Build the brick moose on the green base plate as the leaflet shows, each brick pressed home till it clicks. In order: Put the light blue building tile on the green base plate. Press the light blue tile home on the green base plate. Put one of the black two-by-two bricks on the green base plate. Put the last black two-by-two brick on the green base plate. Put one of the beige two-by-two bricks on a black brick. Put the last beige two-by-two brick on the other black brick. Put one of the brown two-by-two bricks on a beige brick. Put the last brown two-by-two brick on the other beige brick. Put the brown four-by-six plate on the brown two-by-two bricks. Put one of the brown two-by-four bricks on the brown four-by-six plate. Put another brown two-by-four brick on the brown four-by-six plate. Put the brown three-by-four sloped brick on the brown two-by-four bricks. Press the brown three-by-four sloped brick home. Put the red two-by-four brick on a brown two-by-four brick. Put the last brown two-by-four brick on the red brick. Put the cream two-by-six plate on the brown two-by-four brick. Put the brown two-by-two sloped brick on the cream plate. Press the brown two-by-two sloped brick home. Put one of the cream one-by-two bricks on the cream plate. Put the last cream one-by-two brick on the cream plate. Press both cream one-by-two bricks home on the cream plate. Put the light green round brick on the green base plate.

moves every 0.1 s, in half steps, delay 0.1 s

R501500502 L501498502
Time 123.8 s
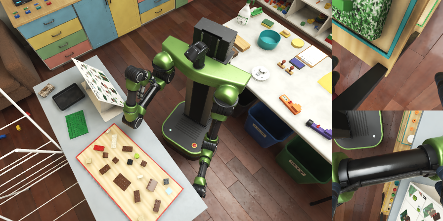C561 R461766430500600500442500419126t500425646i512574647m488574647e437792393 L540912282487588454555545570126t500575645i512426647m488426647e565868377

L520494508494502501500
L548486518482504505500
L570482542480504509500
L577484572483502511500
L575488598490498512500
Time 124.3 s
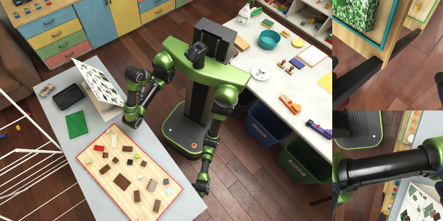C561 R461766430500600500442500419126t500425646i512574647m488574647e437792393 L545911285483584449557550565126t500575645i512426647m488422645e568870384

L561496615497494515500m500508503
L525506625502496517500m500503501
L499510627504496516500
L480514628507498514500
L467516626509498513500
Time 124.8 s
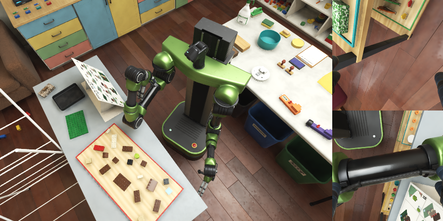C561 R461766430500600500442500419126t500425646i512574647m488574647e437792393 L555910311476581446549558565126t500575645i512426647m488427647e576874409

L458520622510500510500
L452520618511500508500
L444520611512500505500
L440520604
L444518586505500502500
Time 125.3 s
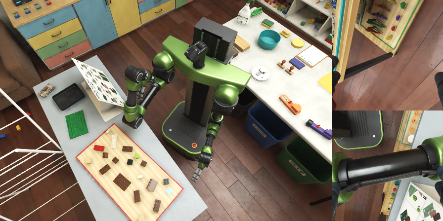C561 R461766430500600500442500419126t500425646i512574647m488574647e437792393 L545914336471583452546556569126t500575645i512426647m488427647e583871429

L451514569
L464508544
hold
hold
hold
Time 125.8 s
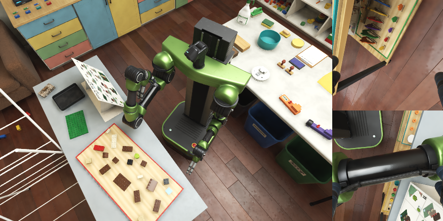C561 R461766430500600500442500419126t500425646i512574647m488574647e437792393 L536917348471584453545555570126t500575645i512426647m488427647e591869433

L500498500501500502500
hold
hold
R501498502
R501494502 L501496502
R501488502e498490501 L501490502e499490498
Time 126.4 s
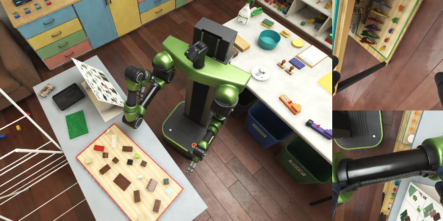C561 R461766430500600500442500419126t500425646i512574647m488574647e437792393 L536917347471584454545555571126t500575645i512426647m488427647e591869433

R501482502e498482501 L501482502e499482498
R501474502e498476501 L500472500e499470498
R501466502e500468500 L500464500e499464498
R501456502e500458500 L500456500e499456498
R502448504e500450500 L501450502e499452498
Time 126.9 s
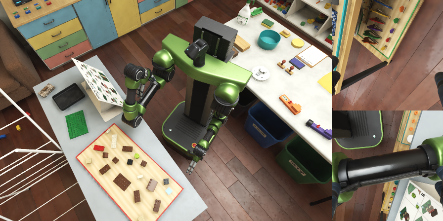C561 R461761430500600500442500419126t500425646i512574647m488574647e437788393 L536912347471584454545555571126t500575645i512426647m488427647e591865433

R502442504e500442500 L501442502e499450498
R501438502e499440498 L501438502e499450498
R501440502e500442500 L501438502e498450496
R501444502e500446500 L500444500e498450496
R501448502e500450500 L500448500e499450498
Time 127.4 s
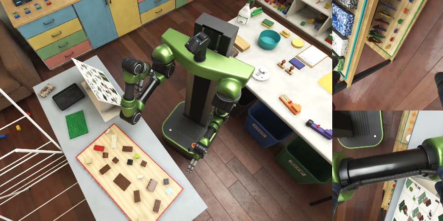C561 R461749430500600500442500419126t500425646i512574647m488574647e437776393 L536900348471584454545555571126t500575645i512426647m488427647e591855433

R501450502e500452500 L500450500e499450498
R501448502e500450500 L501448502e499450498
R501450502e500452500 L501450502e499450498
R501448502e500450500 L501448502e499450498
R501450502e500452500 L501450502e499450498
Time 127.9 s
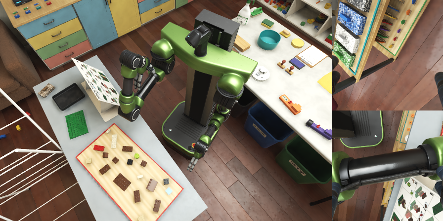C561 R461739430500600500442500419126t500425646i512574647m488574647e437765393 L536890348471584454545555571126t500575645i512426647m488427647e591844433

R501450502e500452500 L500450500e499450498
R501450502e500452500 L500450500e499450498
R501450502e500452500 L500450500e499450498
R501450502e500452500 L501450502e499450498
R502450504e500452500 L501450502e499450498
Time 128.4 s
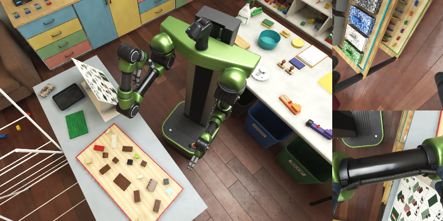C561 R461728430500600500442500419126t500425646i512574647m488574647e437754393 L536878347471584454545555571126t500575645i512426647m488427647e591833433

R502450504e500452500 L501450502e499450498
R502450504e500450500 L501448502e499450498
R501448502e500450500 L501448502e499450498
R501448502e500450500 L501448502e499450498
R501448502e500450500 L500448500e499450498
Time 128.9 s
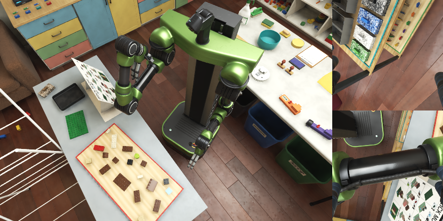C561 R461717431500600500442500419126t500425646i512574647m488574647e437744393 L536868348471584454545555571126t500575645i512426647m488427647e591823433

R501450502e500452500 L500448500e498450496
R501450502e500452500 L500448500e498450496
R501450502e500452500 L501450502e499450498
R501448502e500450500 L501450502e499450498
R502450504e500452500 L501450502e499450498
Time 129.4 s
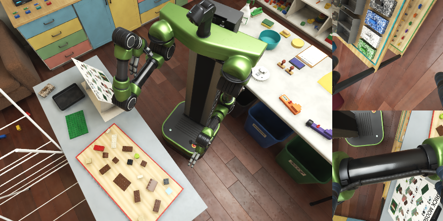C561 R461706430500600500442500419126t500425646i512574647m488574647e437733393 L536857347471584454545555571126t500575645i512426647m488427647e591812433

R502450504e500452500 L501450502e499450498
R502448504e500450500 L501448502e499450498
R501448502e500450500 L501448502e499450498
R501448502e500450500 L501446502e499450498
R501450502e500452500 L501450502e499450498
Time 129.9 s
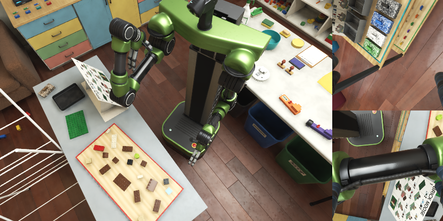C561 R461696431500600500442500419126t500425646i512574647m488574647e437722393 L536846348471584454545555571126t500575645i512426647m488427647e591801433

R501450502e500452500 L501450502e499450498
R501450502e500452500 L501450502e499450498
R501450502e500452500 L500450500e498450496
R502450504e500450500 L500448500e498450496
R502448504e500450500 L500448500e498450496
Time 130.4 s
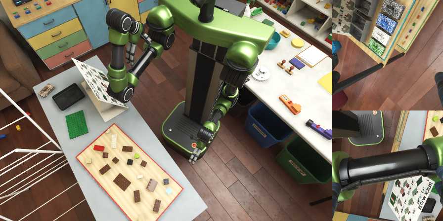C561 R461685430500600500442500419126t500425646i512574647m488574647e437712393 L536836348471584454545555571126t500575645i512426647m488427647e591791433

R502448504e500450500 L501448502e499450498
R501448502e500450500 L501448502e499450498
R501448502e500450500 L501448502e499450498
R501450502e500452500 L501450502e499450498
R502454504e500456500 L501452502e499450498
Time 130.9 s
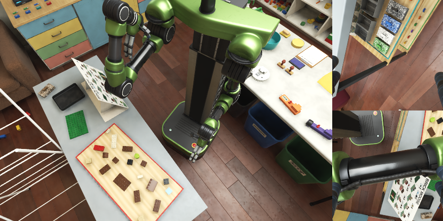C561 R461674430500600500442500419126t500425646i512574647m488574647e436701393 L536825347471584454545555571126t500575645i512426647m488427647e591780433

R502460504e501462502 L501460502e499450498
R502466504e501470502 L501466502e499454498
R501476502 L501476502e499466498
R503484501 L501484502e499482498
Le499494498
